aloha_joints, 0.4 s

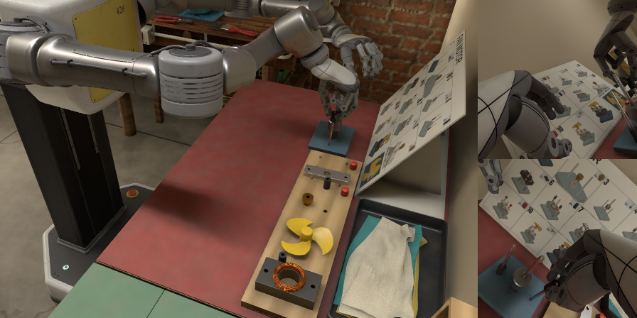R joints 93 25 -84 98 56 -76 89, 661 123 116, 0 0 -100, 98 18 -1, 6, tips 17 39 134, 26 61 135, 6 60 135, -11 47 60. L joints 26 68 -18 102 124 -27 -43, 690 326 119, 45 -58 -69, -54 43 -72, 39, tips 14 -23 134, 25 -79 136, 7 -79 135, -11 -80 132. Torso joints 564. Base. Camera 785 -778 677, -30 72 -63, 92 39 1
[0.447, 1.188, -0.311, 1.775, 2.167, -0.478, -0.755, 0.38, 0.014, -0.023, 0.134, 0.025, -0.079, 0.136, 0.007, -0.079, 0.135, -0.011, -0.080, 0.132, 1.626, 0.440, -1.458, 1.713, 0.981, -1.320, 1.553, 0.06, 0.017, 0.039, 0.134, 0.026, 0.061, 0.135, 0.006, 0.060, 0.135, -0.011, 0.047, 0.060, 0.564, 0.000, 0.000, 0.000]

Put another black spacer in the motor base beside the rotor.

[0.452, 1.195, -0.312, 1.779, 2.168, -0.476, -0.746, 0.38, 0.014, -0.023, 0.134, 0.025, -0.079, 0.136, 0.007, -0.079, 0.135, -0.011, -0.080, 0.132, 1.611, 0.430, -1.496, 1.709, 0.953, -1.291, 1.578, 0.00, 0.015, 0.047, 0.132, 0.025, 0.058, 0.134, 0.006, 0.056, 0.134, -0.011, 0.047, 0.060, 0.560, 0.000, 0.000, 0.000]
